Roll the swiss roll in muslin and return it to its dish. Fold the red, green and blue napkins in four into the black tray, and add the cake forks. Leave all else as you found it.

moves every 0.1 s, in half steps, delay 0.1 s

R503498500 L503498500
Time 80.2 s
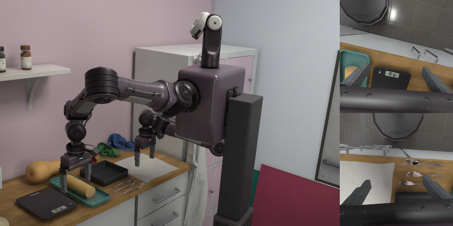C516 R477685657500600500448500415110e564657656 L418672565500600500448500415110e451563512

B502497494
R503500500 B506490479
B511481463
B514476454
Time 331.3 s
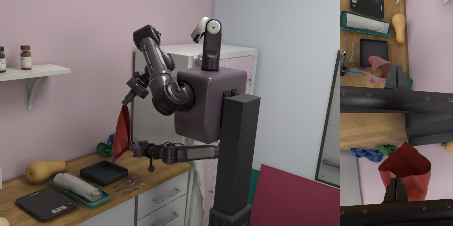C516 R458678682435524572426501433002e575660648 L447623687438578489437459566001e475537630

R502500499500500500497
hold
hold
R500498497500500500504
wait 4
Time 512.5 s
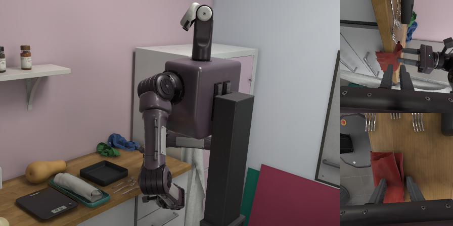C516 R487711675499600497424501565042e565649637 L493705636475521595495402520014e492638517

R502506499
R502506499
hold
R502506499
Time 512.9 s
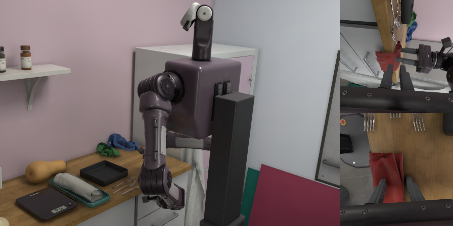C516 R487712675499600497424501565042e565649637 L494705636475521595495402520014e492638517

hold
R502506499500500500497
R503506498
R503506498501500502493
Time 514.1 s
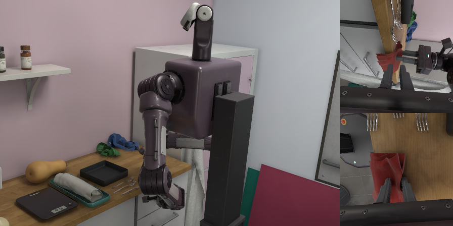C516 R488712674499600498424501565021e566649637 L493705636475521595495402520014e492638517

R508506494
R507506495500500500495
R508506494
R507506495500500500495
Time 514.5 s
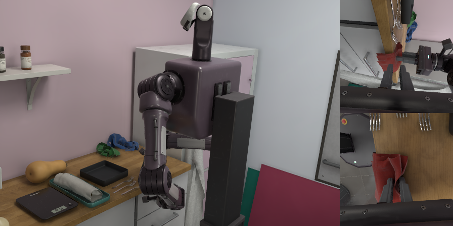C516 R489712673500600498424501565013e567649637 L493705636475521595495402520014e492638517

R508506494
R508506494500500500497
R510506493
hold
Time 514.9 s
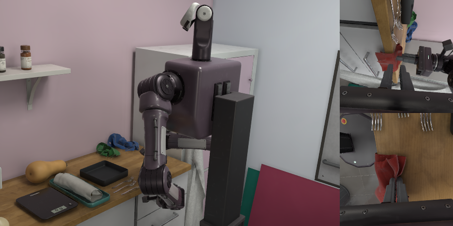C516 R490712673499600498424501565003e568649637 L493705636475521595495402520014e492638517

R508506494
R508506494500500500497
hold
hold
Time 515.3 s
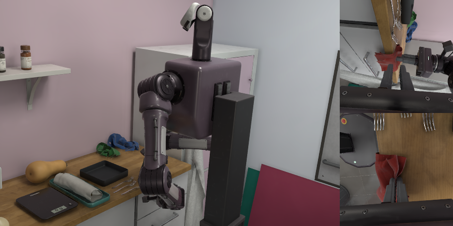C516 R490712672499600498424500564002e569649636 L493705636475521595495402520014e492638517

R506506498499500498504
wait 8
R506504498
R504500499500500500500
R502494499500500503500
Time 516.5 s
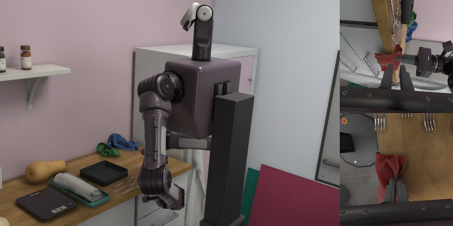C516 R491712672499600498423501564003e569649636 L493705636475521595495402520014e492638517

R500488500
R498484501502502503500
R498484504
R496484505501500502500
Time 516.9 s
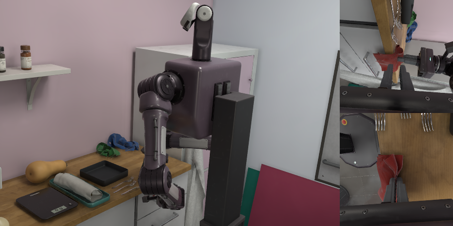C516 R490709672497600498424499565002e570649636 L493705636475521595495402520014e492638517

R495484506500498503500
R492484506501500504500
R490482507
R490480510502500503500
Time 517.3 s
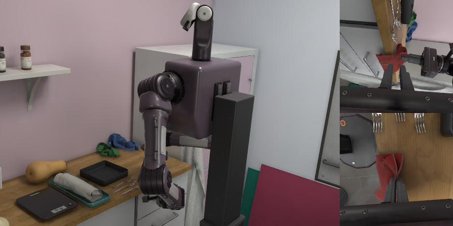C516 R489706673495600499424497565002e570649637 L493705636475521595495402520014e492638517

R490482510502500503500
R490484510502500503500
R491484509
R490486507500500503500
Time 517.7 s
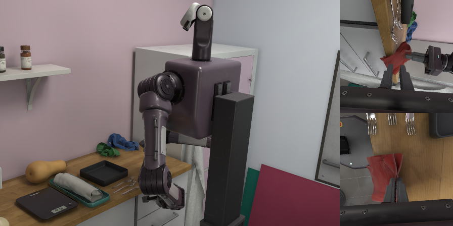C516 R486702676493600500424495565002e568649641 L493705636475521595495402520014e492638517

R492488506500500503500
R495492503501500502500
R498494504
hold
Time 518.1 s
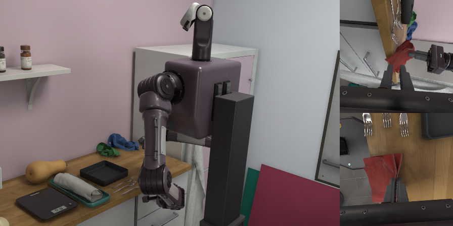C516 R484700677492600500424494565002e567649641 L493705636475521595495402520014e492638517

hold
hold
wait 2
R502494499501500502500
R500488500
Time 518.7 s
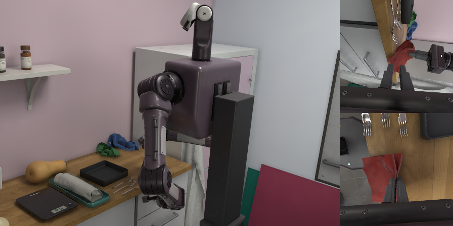C516 R484700678492600501424493565002e567649641 L493705636475521595495402520014e492638517

R497480502502500503500
R495474503503500505500
R493468505505500507500
R491464504505500507500
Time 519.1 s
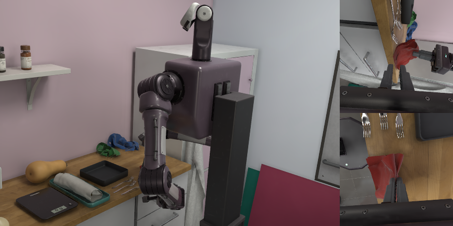C516 R483695678489599503424490564002e568649643 L493705636475521595495402520014e492638517

R491460504506500505500
R490460507507500507500
R489460508506500508500
R487462506506500508500
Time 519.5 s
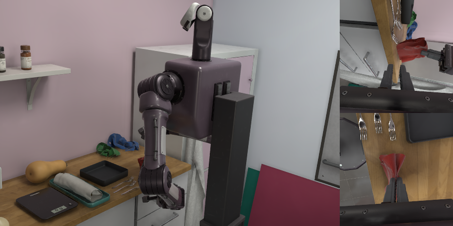C516 R480686680484598507425483564002e570649648 L493705636475521595495402520014e492638517

R487466506507502507500
R488470504506500508500
R485476503505500507500
R484480501506500505500
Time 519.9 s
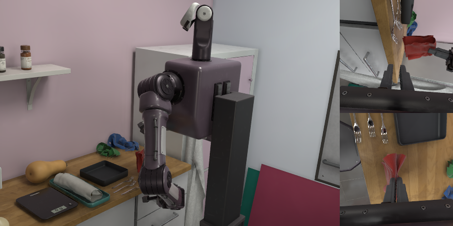C516 R477679681478597512426476563002e570648653 L493705636475521595495402520014e492638517

R480480499506500505500
R476478497506500508500
R474480494506498505500
R471480491506498505500
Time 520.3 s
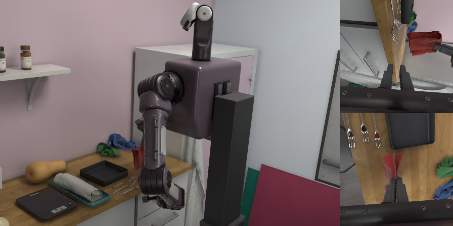C516 R471675681474595517427469561002e567647658 L493705636475521595495402520014e492638517

R469480490506498505500
R466482490507498507500
R466484490506498508500
R465484488505500507500
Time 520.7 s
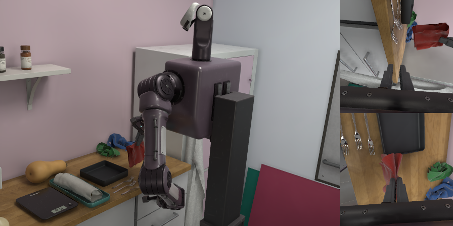C516 R464671679469593521428463559002e562647662 L493705636475521595495402520014e492638517

R466486487506500505500
R468490489506498505500
R468492489506498505500
R466492490506500505500
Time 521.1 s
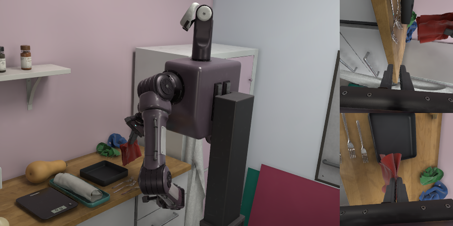C516 R456669677465591525429458557002e557645666 L493705636475521595495402520014e492638517

R468496493505500504500
R470500492503500505500
R467502491505500507500
R464504491506498505500
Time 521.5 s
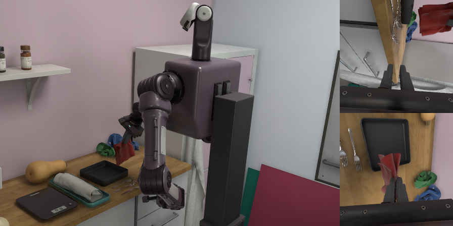C516 R449669675463589528431454555002e552645667 L493705636475521595495402520014e492638517

R463506492507498503500
R463508492505500504500
R461506493506500505500
R464508491506500505500
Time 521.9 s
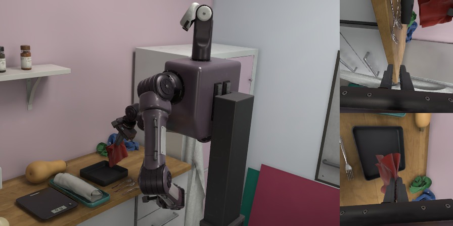C516 R439671673460586532432449552002e544644665 L493705636475521595495402520014e492638517

R465508492505500504500
R468508493505500504500
R470508492505500504500
R474508494
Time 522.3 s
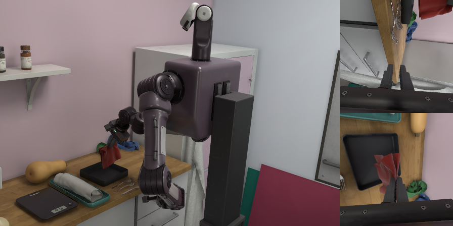C516 R432673672458584535433446551002e540643664 L493705636475521595495402520014e492638517

R478506496502500503500
R482504495502500503500
R489502498
R494502499501498502500
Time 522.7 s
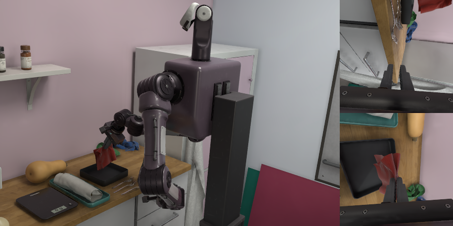C516 R427675671457582537434443550002e535642661 L493705636475521595495402520014e492638517

hold
hold
hold
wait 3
R498498501
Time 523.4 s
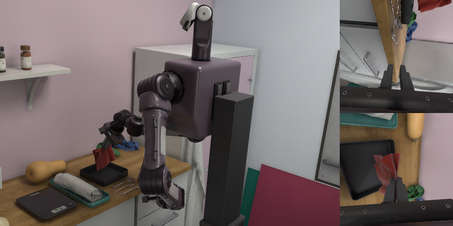C516 R426675671456582537434443549002e535643660 L493705636475521595495402520014e492638517

R495500503503502500500
R490500507
R484500511501500502500
R480502514501500504500
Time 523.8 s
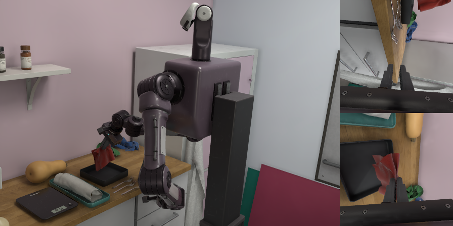C516 R424675672457582538434442549002e534642660 L493705636475521595495402520014e492638517

R479504515
R480504517502500503500
R477504516
R479506515502500503500
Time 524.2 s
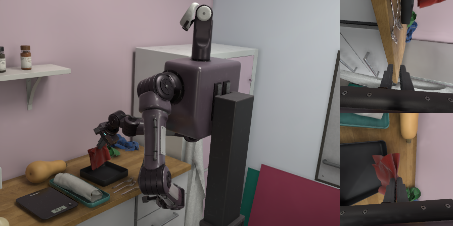C516 R419676676455580539436440548002e531641657 L493705636475521595495402520014e492638517

R484504511502500503500e491494501
R490506510
R496506508501498502500
R498506501
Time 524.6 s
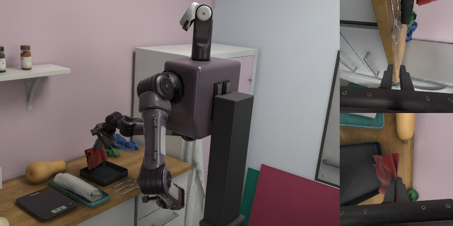C516 R415678678454579540436439547002e528640657 L493705636475521595495402520014e492638517

R503508500
R503510500
R502512499
R502512499
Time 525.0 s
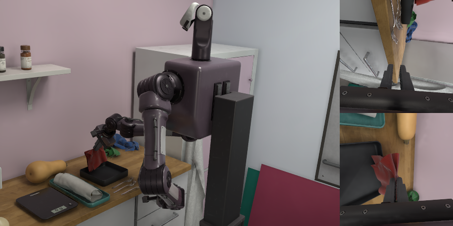C516 R415681679453579539436439547002e529640656 L493705636475521595495402520014e492638517

R504510499
R506508498
R508508497
R510508493
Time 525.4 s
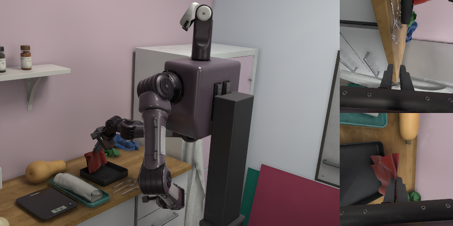C516 R415683678453579539436439547002e529641655 L493705636475521595495402520014e492638517

R513506491
R515506490
R515506490
R516508491
